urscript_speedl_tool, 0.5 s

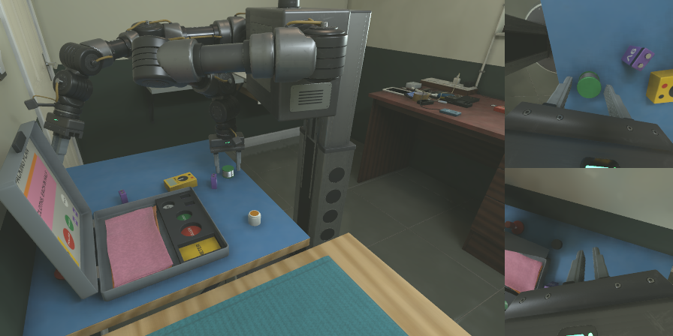R -553 384 744, -27 87 -42, -85 0 53, 16. L -86 499 891, 0 100 1, -98 0 -22, 60. Base. Camera 1329, 0 49 87, 100 0 0

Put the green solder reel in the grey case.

speedl(in_tool([0.000, 0.000, 0.000, 0.00, 0.00, 0.00]), a=5) # right
rq_move(219) # right
speedl(in_tool([0.000, -0.002, 0.001, 0.00, 0.00, 0.00]), a=5) # left
rq_move(183) # left
set_base([0.000, 0.000, 0.000])
